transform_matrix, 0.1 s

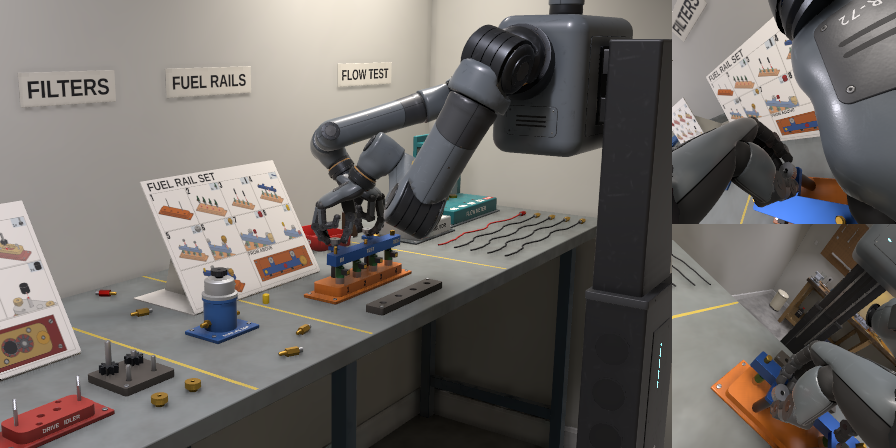R 529 -50 123, 0 1 -100, -99 -13 0, 21, tips 17 28 124, 25 67 125, 6 64 125, -13 40 66. L 528 79 124, 0 -1 -100, -83 -56 0, 21, tips 16 -26 124, 25 -63 126, 6 -63 125, -13 -40 66. Base. Camera -551 1517 544, 59 -78 -21, -80 -60 0
right matrix: 0.129 -0.992 0.002 0.529 -0.992 -0.129 0.008 -0.050 -0.008 -0.003 -1.000 0.123; gripper: 0.021; thumb: 0.017 0.028 0.124; index: 0.025 0.067 0.125; middle: 0.006 0.064 0.125; ring: -0.013 0.040 0.066
left matrix: 0.559 -0.829 0.004 0.528 -0.829 -0.559 -0.012 0.079 0.012 0.004 -1.000 0.124; gripper: 0.021; thumb: 0.016 -0.026 0.124; index: 0.025 -0.063 0.126; middle: 0.006 -0.063 0.125; ring: -0.013 -0.040 0.066
base: 0.000 0.000 0.000

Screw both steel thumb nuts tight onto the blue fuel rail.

right matrix: 0.224 -0.975 0.002 0.529 -0.975 -0.224 -0.001 -0.052 0.001 -0.002 -1.000 0.123; gripper: 0.005; thumb: 0.018 0.034 0.122; index: 0.025 0.063 0.124; middle: 0.006 0.062 0.124; ring: -0.013 0.040 0.065
left matrix: 0.636 -0.772 -0.004 0.527 -0.772 -0.636 0.006 0.078 -0.007 0.000 -1.000 0.123; gripper: 0.017; thumb: 0.017 -0.028 0.123; index: 0.025 -0.061 0.125; middle: 0.006 -0.059 0.125
